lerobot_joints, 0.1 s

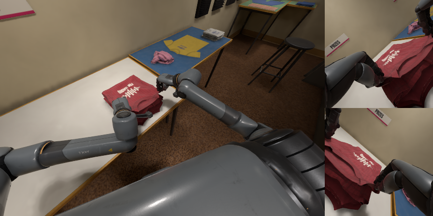R joints 5 47 -19 126 40 -50 10, 556 -170 146, 28 19 -94, 79 51 34, 0, tips 16 41 124, 24 51 125, 6 51 126, -13 48 121. L joints 51 46 -84 133 -3 -102 104, 471 40 154, 35 5 -93, -92 -14 -36, 0, tips 16 -38 124, 24 -50 125, 6 -51 125, -13 -47 121. Torso joints 685. Base. Head -20 55. Camera 118 -25 609, 54 -20 -82, -34 -94 0
{"right_j1.pos": 5.3, "right_j2.pos": 47.2, "right_j3.pos": -18.7, "right_j4.pos": 126.2, "right_j5.pos": 40.1, "right_j6.pos": -49.7, "right_j7.pos": 10.0, "right_grip.pos": 0, "right_thumb_x.pos": 15.7, "right_thumb_y.pos": 40.5, "right_thumb_z.pos": 124.1, "right_index_x.pos": 23.8, "right_index_y.pos": 51.0, "right_index_z.pos": 125.1, "right_middle_x.pos": 5.6, "right_middle_y.pos": 50.6, "right_middle_z.pos": 125.9, "right_ring_x.pos": -12.6, "right_ring_y.pos": 47.5, "right_ring_z.pos": 121.3, "left_j1.pos": 51.2, "left_j2.pos": 46.2, "left_j3.pos": -84.1, "left_j4.pos": 133.3, "left_j5.pos": -2.8, "left_j6.pos": -101.9, "left_j7.pos": 103.5, "left_grip.pos": 0, "left_thumb_x.pos": 15.9, "left_thumb_y.pos": -37.9, "left_thumb_z.pos": 123.8, "left_index_x.pos": 23.7, "left_index_y.pos": -49.7, "left_index_z.pos": 124.7, "left_middle_x.pos": 5.6, "left_middle_y.pos": -50.7, "left_middle_z.pos": 124.9, "left_ring_x.pos": -12.6, "left_ring_y.pos": -47.4, "left_ring_z.pos": 121.3, "t1.pos": 685.4, "forward.pos": 0.0, "left.pos": 0.0, "turn_left.pos": 0.0, "pan.pos": -20.1, "tilt.pos": 55.0}

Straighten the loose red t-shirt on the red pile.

{"right_j1.pos": 3.6, "right_j2.pos": 47.1, "right_j3.pos": -19.0, "right_j4.pos": 126.2, "right_j5.pos": 39.3, "right_j6.pos": -48.4, "right_j7.pos": 9.5, "right_grip.pos": 0, "right_thumb_x.pos": 21.8, "right_thumb_y.pos": 76.0, "right_thumb_z.pos": 105.3, "right_index_x.pos": 21.9, "right_index_y.pos": 29.2, "right_index_z.pos": 114.3, "right_middle_x.pos": 5.6, "right_middle_y.pos": 37.4, "right_middle_z.pos": 118.2, "right_ring_x.pos": -13.1, "right_ring_y.pos": 48.1, "right_ring_z.pos": 121.1, "left_j1.pos": 51.1, "left_j2.pos": 45.5, "left_j3.pos": -86.0, "left_j4.pos": 132.7, "left_j5.pos": -4.1, "left_j6.pos": -102.2, "left_j7.pos": 104.9, "left_grip.pos": 0, "left_thumb_x.pos": 22.0, "left_thumb_y.pos": -71.9, "left_thumb_z.pos": 107.3, "left_index_x.pos": 21.6, "left_index_y.pos": -28.7, "left_index_z.pos": 114.3, "left_middle_x.pos": 5.6, "left_middle_y.pos": -40.2, "left_middle_z.pos": 119.5, "left_ring_x.pos": -12.1, "left_ring_y.pos": -47.4, "left_ring_z.pos": 121.3, "t1.pos": 686.0, "forward.pos": 0.0, "left.pos": 0.0, "turn_left.pos": 0.0, "pan.pos": -20.2, "tilt.pos": 55.0}
